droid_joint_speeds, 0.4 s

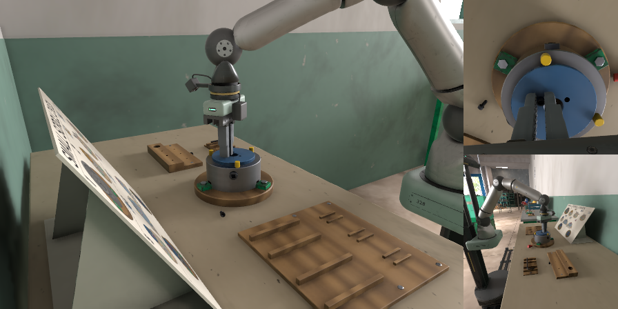R joints 24 34 -2 82 2 64 30, 567 -248 99, 0 0 -100, -84 -55 0, 8. Torso joints 451. Camera 905 367 348, -47 -82 -35, -86 50 -2

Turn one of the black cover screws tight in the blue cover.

[-0.28, 0.01, -0.42, 0.02, 0.25, -0.01, 1.97, 1.00, 0.001]
